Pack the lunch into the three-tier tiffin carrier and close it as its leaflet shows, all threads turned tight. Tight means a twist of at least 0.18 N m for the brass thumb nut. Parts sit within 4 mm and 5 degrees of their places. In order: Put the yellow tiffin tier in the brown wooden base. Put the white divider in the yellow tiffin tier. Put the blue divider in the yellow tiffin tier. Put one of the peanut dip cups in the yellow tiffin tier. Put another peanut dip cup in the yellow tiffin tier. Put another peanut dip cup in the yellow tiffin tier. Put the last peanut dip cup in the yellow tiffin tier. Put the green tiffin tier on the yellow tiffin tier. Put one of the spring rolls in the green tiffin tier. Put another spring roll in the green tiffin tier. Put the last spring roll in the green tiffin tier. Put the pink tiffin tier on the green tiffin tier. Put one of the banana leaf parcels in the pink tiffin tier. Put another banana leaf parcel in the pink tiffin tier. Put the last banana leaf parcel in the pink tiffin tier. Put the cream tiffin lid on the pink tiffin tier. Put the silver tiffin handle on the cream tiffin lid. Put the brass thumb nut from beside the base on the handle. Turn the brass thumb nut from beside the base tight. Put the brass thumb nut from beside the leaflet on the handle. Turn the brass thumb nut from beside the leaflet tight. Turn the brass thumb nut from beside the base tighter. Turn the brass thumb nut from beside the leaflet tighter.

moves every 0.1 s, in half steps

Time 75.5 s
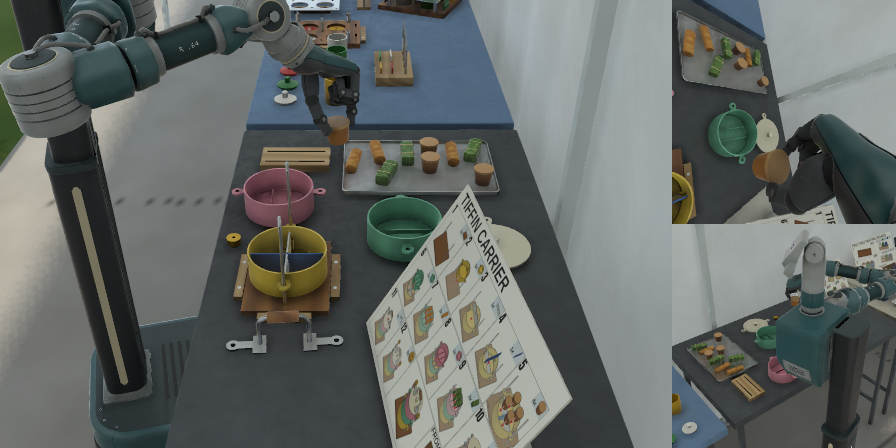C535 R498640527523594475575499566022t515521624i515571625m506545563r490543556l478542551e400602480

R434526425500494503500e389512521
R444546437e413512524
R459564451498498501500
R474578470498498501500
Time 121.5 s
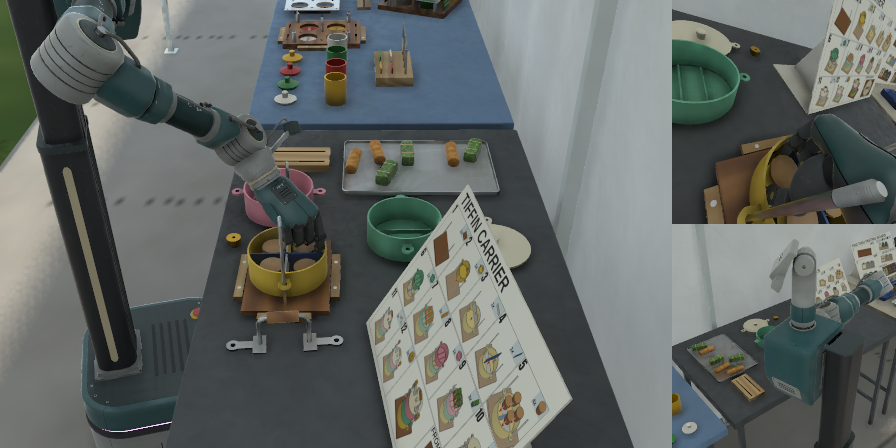C535 R485699527514598512571498430026t514519624i515574626m507545562r490543556l478541551e409599500

R497490503t500499500
R497476503
R498460501t500501500i500501500m500500502r500499501l500499501
R500446503m500499506r500498504l500499503
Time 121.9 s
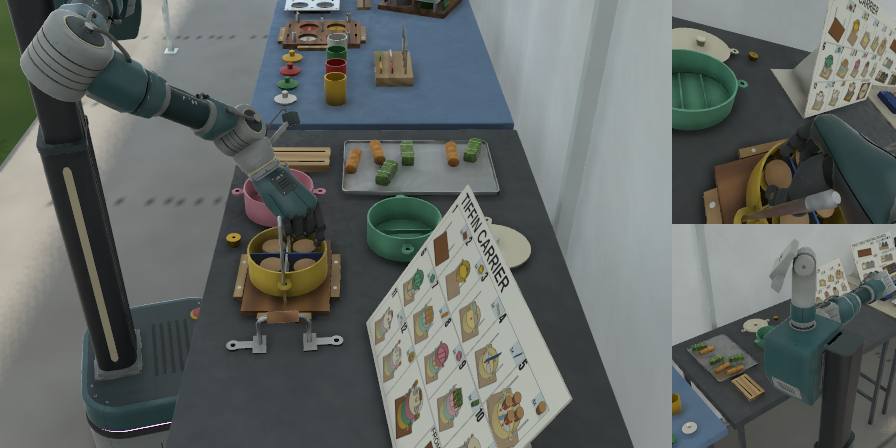C535 R485693527514598512571498430026t514518624i515574626m507545563r490543556l478541551e406598500

R498432501l501497504e451490497
R498418501m500500506r500498506l501499505
R500406503501500502500t501500500m500500506r500499504
R500400503m500500505r500500504l501500503
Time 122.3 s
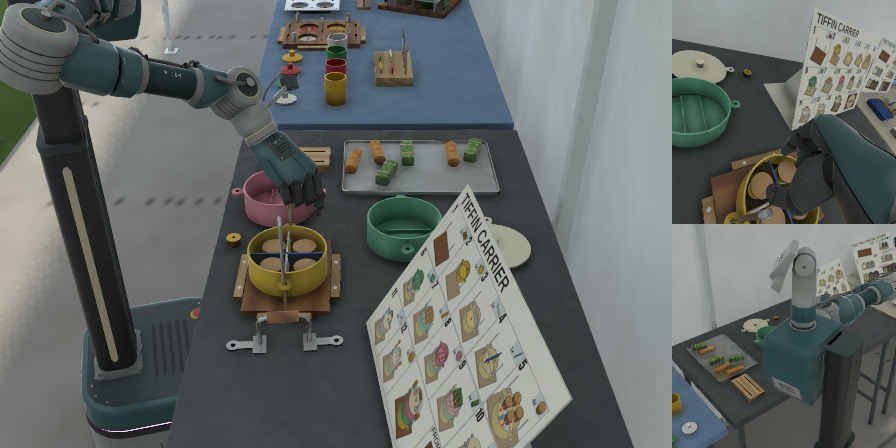C535 R485674526513598512571499430025t515519624i515575626m507544571r490541562l479539556e396595500

R500402503r500500503l500500502
R500408503m500500502l500500502
R500424503r500500502l500500502e473498502
R500446503r500500502e483504501
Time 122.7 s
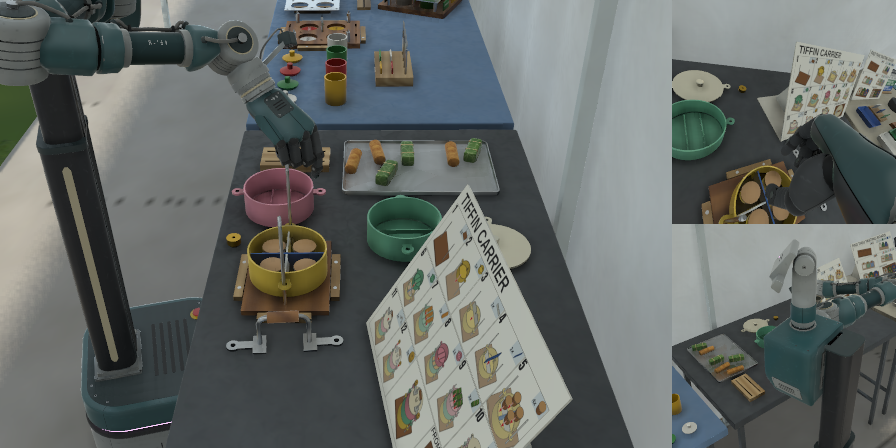C535 R485656527513598511571498430025t515519624i515575626m507544574r490541565l479539559e388593501

R500468503
R500488503500502500500
hold
R501500502
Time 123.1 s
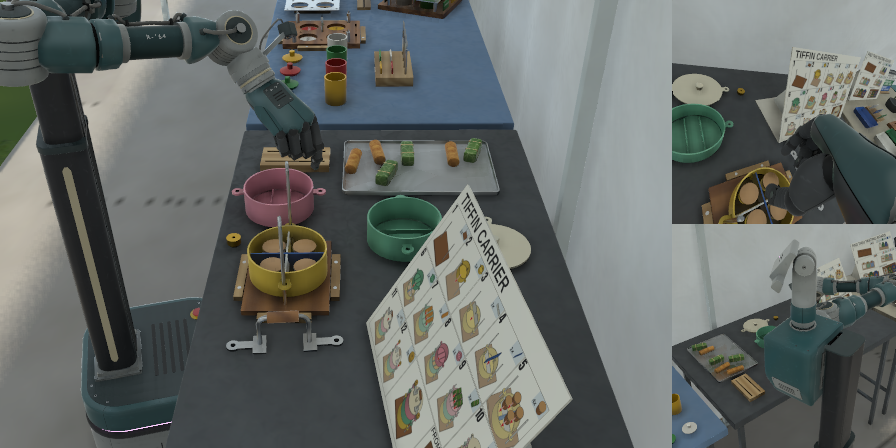C535 R485654527513598511571499430025t515519624i515575626m507544574r490541566l479539559e387594501

hold
R498488501499496498500
R498470501497490497500
R498444504495484497500
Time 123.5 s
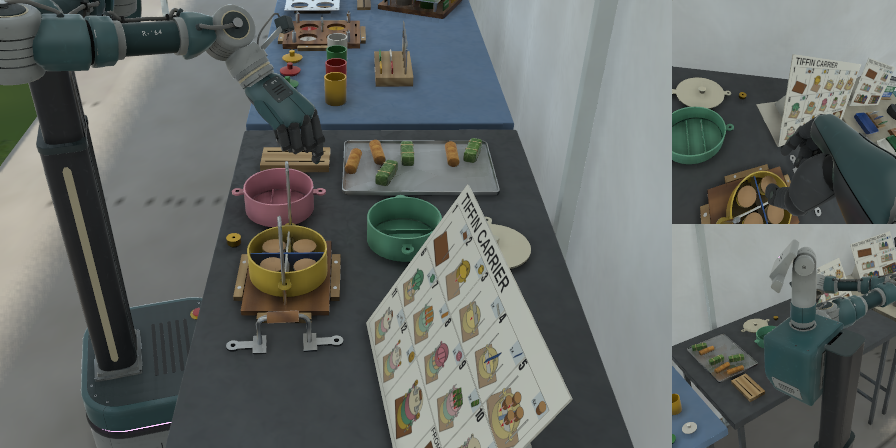C535 R485650526514598511574497433025t515519624i515575626m507544574r490541566l479539559e386593501

R498418504492476496500
R500400503489470496500e474500506
R500392503489468496500e474504504
R500390500487466498500e483504501
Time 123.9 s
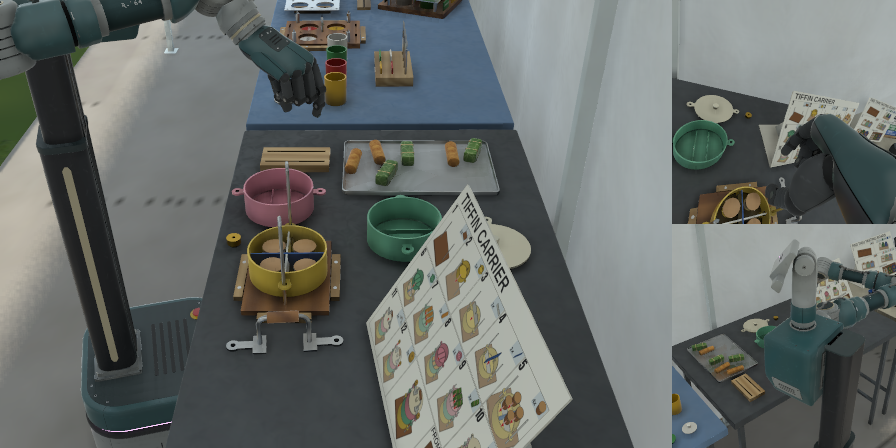C535 R485628526516599505587489452025t515519624i515575626m507544574r490541566l479539559e381593502

R500390494486464496500e491502502
R501396489486462496500e500508500
R500406479486464499500
R500440466486464499500
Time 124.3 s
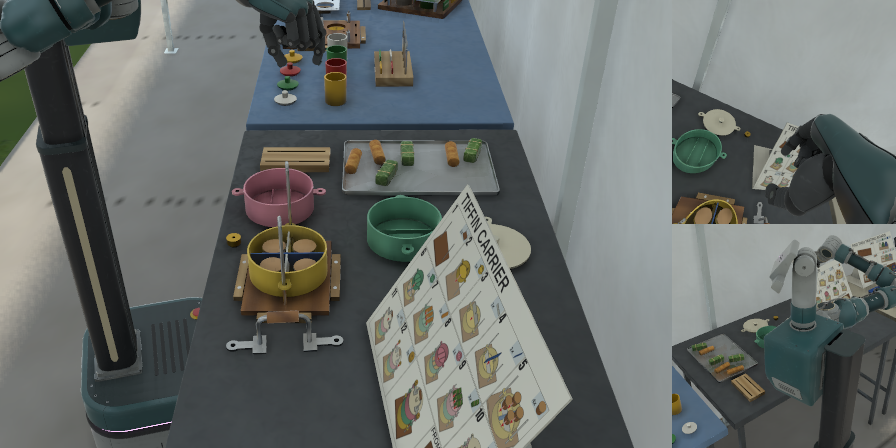C535 R485607522517598499596483478025t515519624i515575626m507544574r490541566l479539559e381594502

R500492450486462499500
R500542450484462500500
R499578464484464500500
R499598483484464500500e471526506
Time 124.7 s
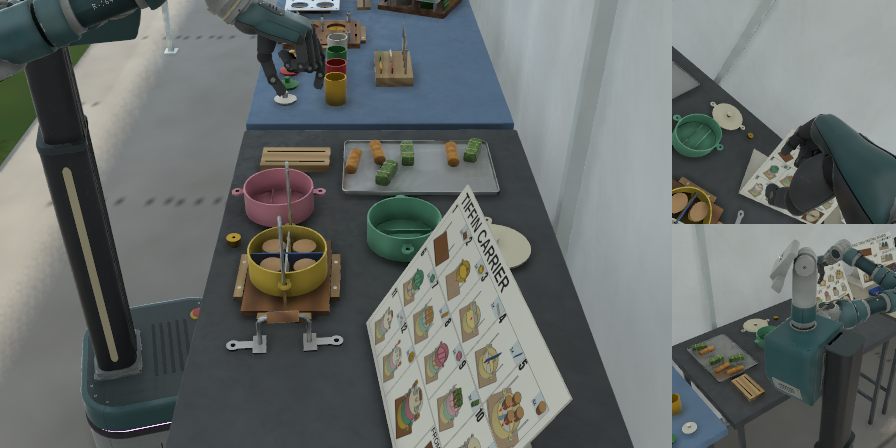C535 R485617512519598493598482507025t515519624i515575626m507544574r490541566l479539559e375596503

R498608494484464500500
R497612500483464501500
R497612503483466501500
R497610503484466503500
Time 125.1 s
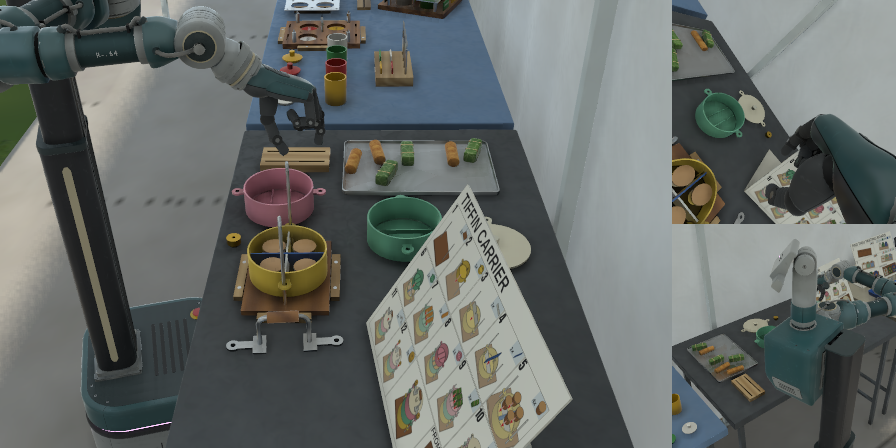C535 R485641512521597486593485534025t515519624i515575626m507544574r490541566l479539559e372600504

R498610504484466503500
R498610504484466503500e520524496
R498610504485468504500e526530494
R500606506485468504500
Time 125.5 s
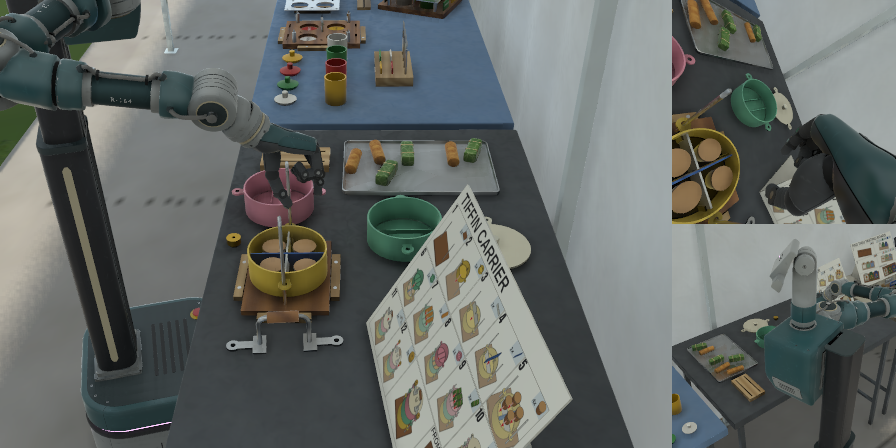C535 R485665512522596481582492556025t515519624i515575626m507544574r490541566l479539559e375603503

R498602504485468504500
R498586504487474503500
R498562504490482503500
R498534504494488502500
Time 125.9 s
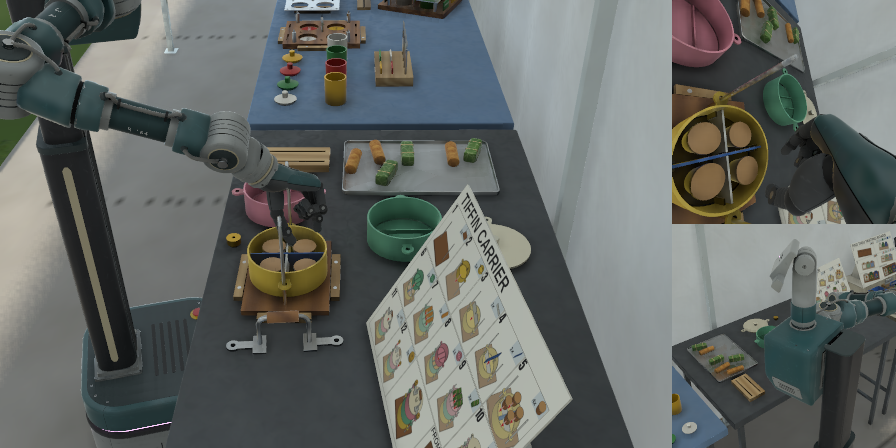C535 R485682512523594476572500570025t515519624i515575626m507544574r490541566l479539559e382605501

R500512503
hold
hold
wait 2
Rt500505500i501494500
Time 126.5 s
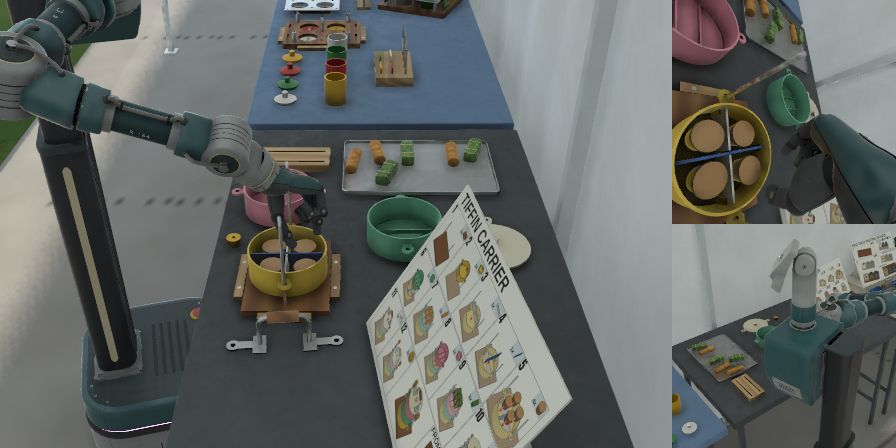C535 R485683512524594476571500571025t515519624i515575626m507544574r490541566l479539559e383606501

hold
Ri500494500
Rt500504500i500494500
Rt500503500i500494500
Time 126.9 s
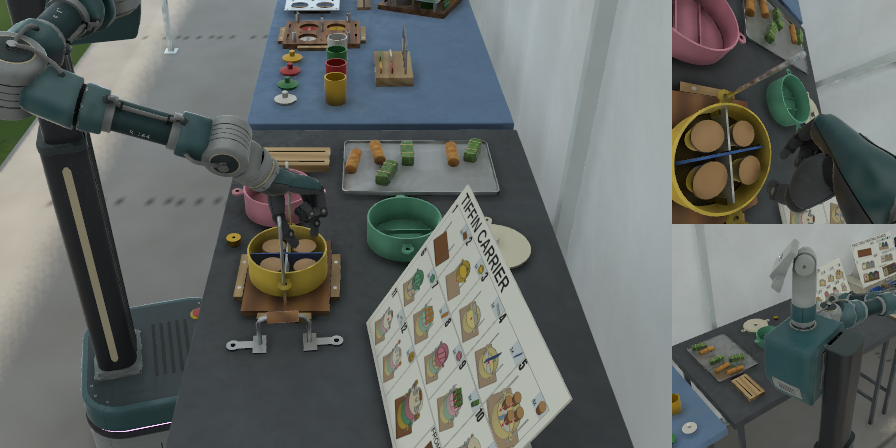C535 R485683512524594476571500571016t515525624i515567626m507544574r490541566l479539559e383606501

Rt500503500i500494500
Rt499504500i500494500
Rt499504500i500494500
Rt500504500i501494500
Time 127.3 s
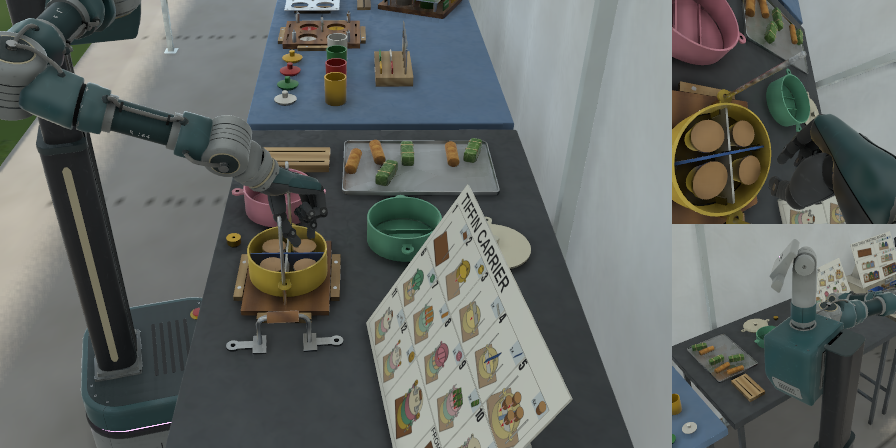C535 R485683512524594476571500571008t515529624i515560626m507544574r490541566l479539559e383606501

Rt500504500i501494500
Rt500504500i501494500
Rt500504500i501494499
Rt500504500i500495499
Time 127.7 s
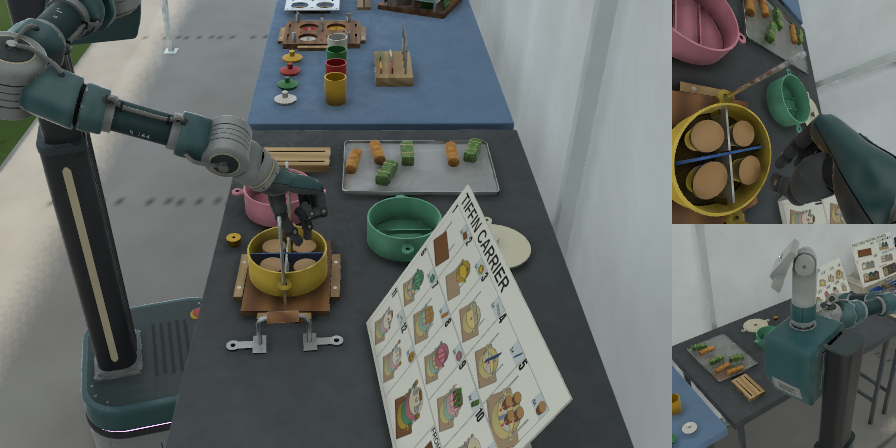C535 R485683512524594476571500571000t515534624i517553626m507544574r490541566l479539559e383606501

Rt500505500
Rt500505500
Rt500505500i500499500
R498504501t500505500
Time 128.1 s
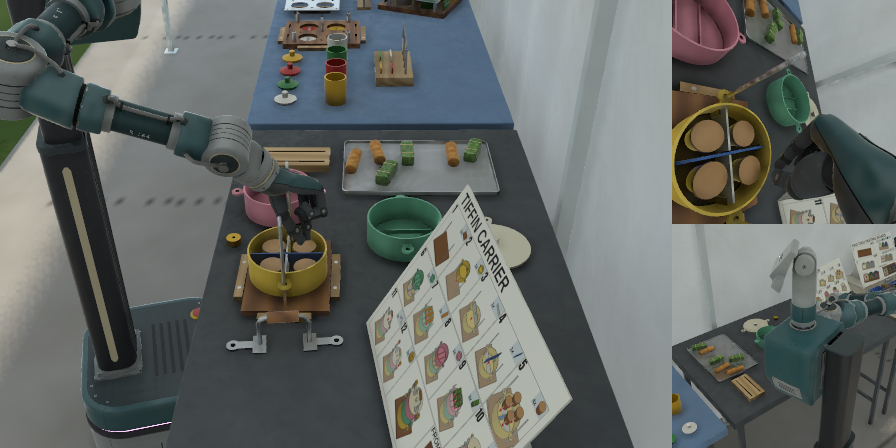C535 R485683512524594476571500571000t515538625i517552626m507544574r490541566l479539559e383606501

R498514501t500505500
R500520503499500498500t500504499i501495499r500500499
R501522502t500505498i501494498m500500498r500500497l500500498e507510499
R501524502m500500497e510512499
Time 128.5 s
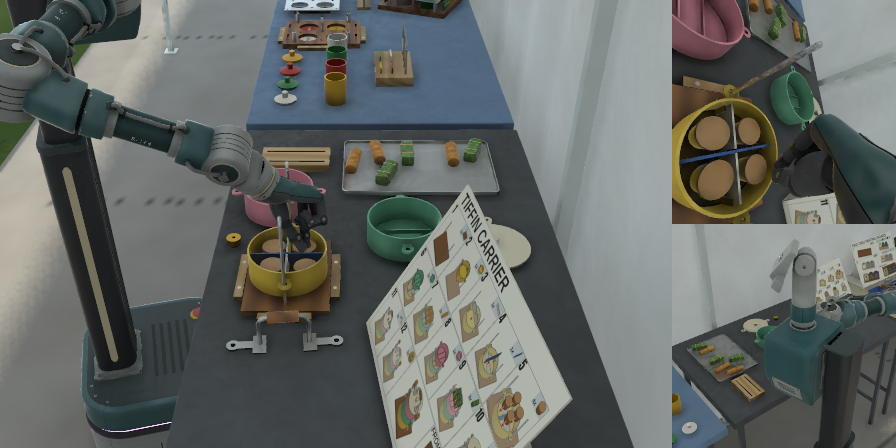C535 R486687511524594476571500571000t515539625i517550625m507544573r490541565l479539558e384606501

R500524503i500497499m500500497r500500497l501500497e510512499
R500522503t501505499i500501500r500500499l500500499
R498522501t500505499i500501500m500500501r500500501l500500501
R497522503
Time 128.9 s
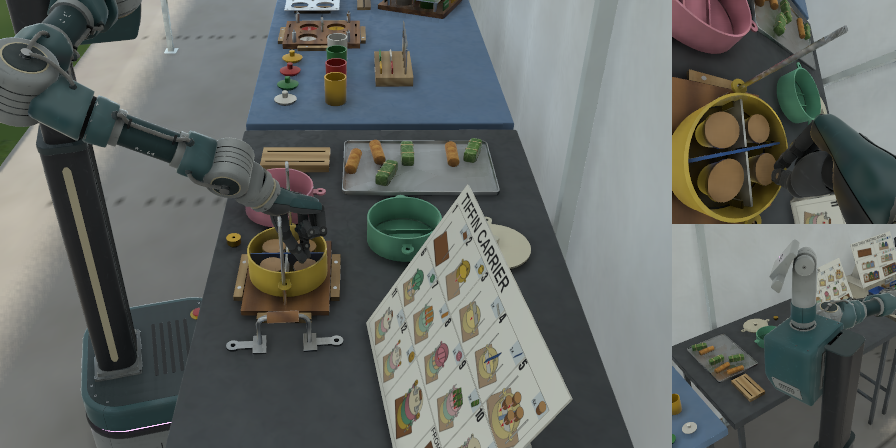C535 R486693511524594476571500570000t515539625i517550625m507544572r491541564l478539558e386608501

R498518504t500504499i500501500
R500512503t500503499i500502500m500500501r500500501l500500501
R500510503m500500501r500500501
R500506503
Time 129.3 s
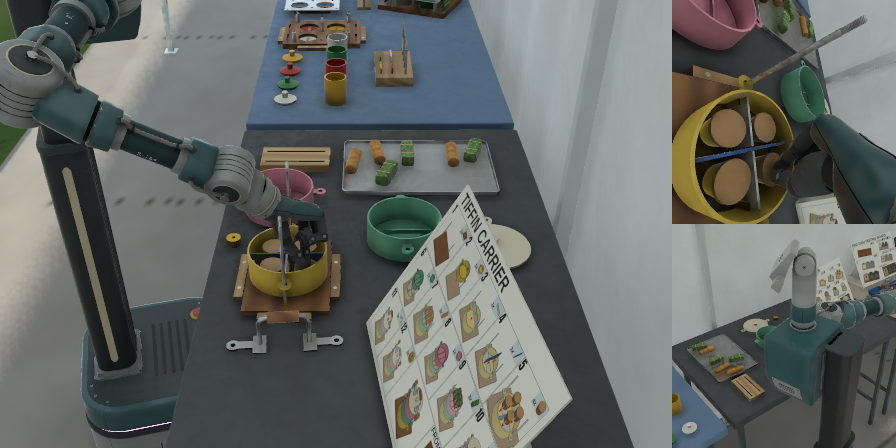C535 R486695511524594476571500570000t514538625i517550625m507544573r491541565l478539559e388608501

Rt501504499i500501500m500500501
Rt501505499i500499500
Rt501506499
hold
R497504503t502513496i501492497m500500498r499500498l501500499
R495504504m500500497r499500497l501501497
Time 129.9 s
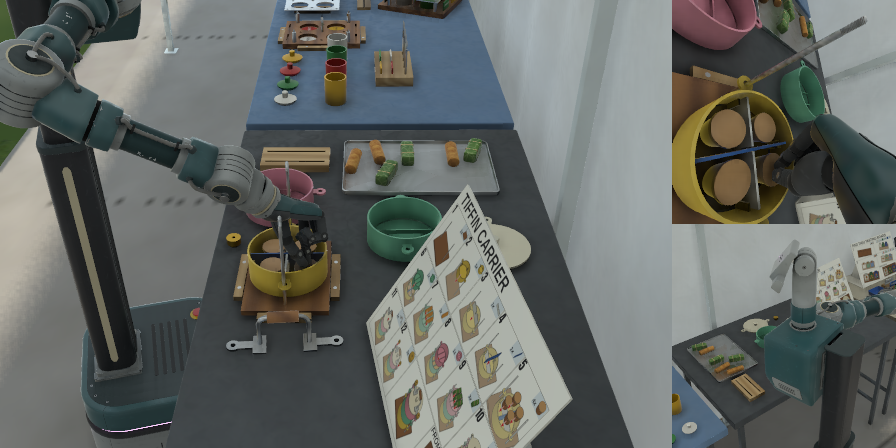C535 R486695511525594476571500570000t514540625i517550625m507544574r490541565l478539559e388609501

R494504505t502513496i502491497
R492504506t502515495i502488495m500500497r500500497
R491504508t502514495m500500497r500500497l500500498
R491504508t502511497i501491497m500500497l500500498
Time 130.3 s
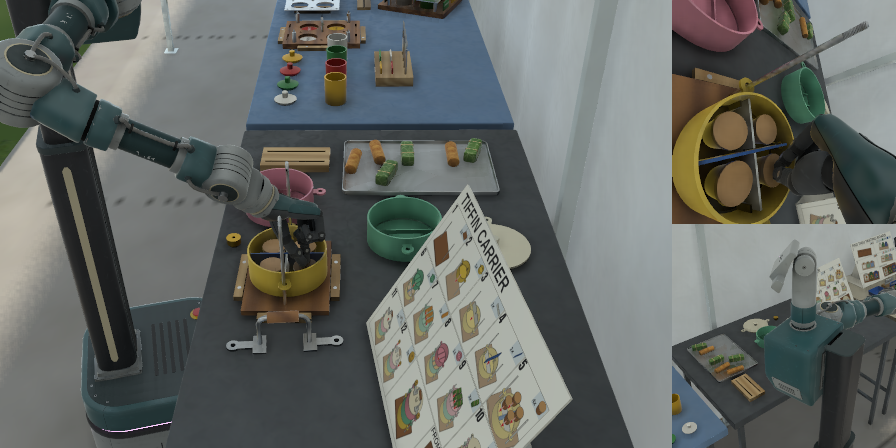C535 R485695512525594476571499570000t514541625i517550625m507544570r490541561l479540556e387608501

R492504506t502514495i502488495m500500497r500501497l500501498
R492504506m500500497r500501497l501501498
Rt502511496i502490496m500500497l500501498
R494504505t502510497i502492497m500500497r500501498l500501498
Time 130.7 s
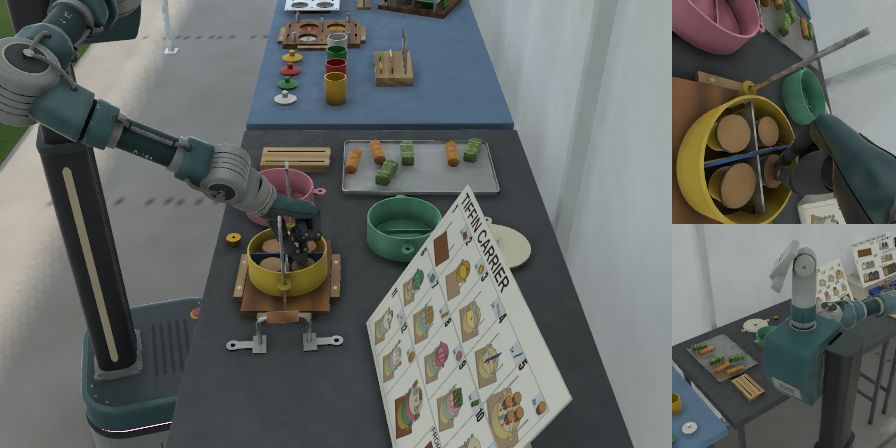C535 R484695513525594476571499570000t513541625i517551625m507544566r490541558l479541553e387608501

Rt502505498i501496499m500501498
Ri501497499m500500501r500501501l501500501
Rt501505498m500500502r500500502l501499502
R498500501t501504498i500498499m500500503r500499503
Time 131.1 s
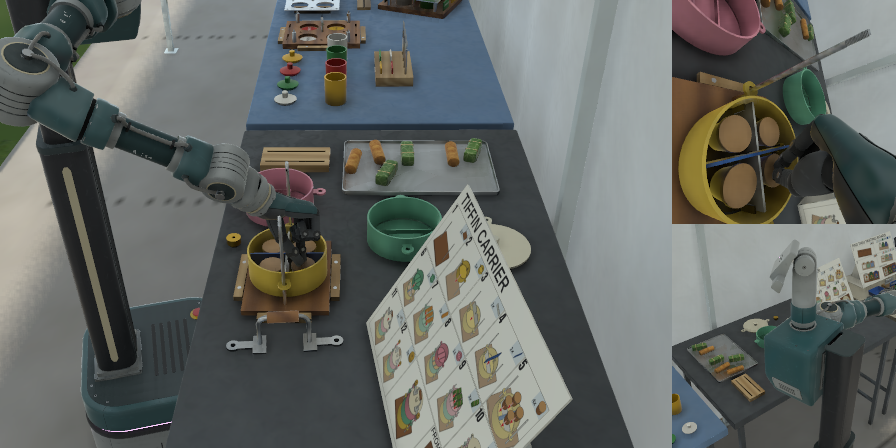C535 R484695513525594476571499570000t514540625i517550625m507544565r490542558l479541553e386608501

R498494501498500501500t501501499i500503500m500500504r500499504l500499503
R497484503t501503499i500502500m500499505r500499505l500499504
R498476504t501508498i500497499m500499505
R500466503t501510497i500495498m500500502r500500501l500500501
